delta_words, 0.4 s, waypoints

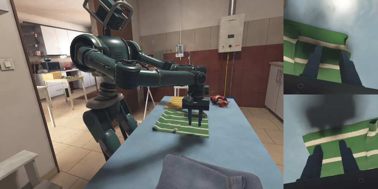R 224 311 597, -1 100 1, -92 -1 40, 30. L 325 309 821, 0 100 1, 92 0 -40, 31. Base. Camera 1172, -2 25 97, 100 8 0

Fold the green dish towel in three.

R right 45 near 20 tipaway 1 tipleft 1 L right 46 up 1 near 20 tipaway 1 tipleft 1 B500500500
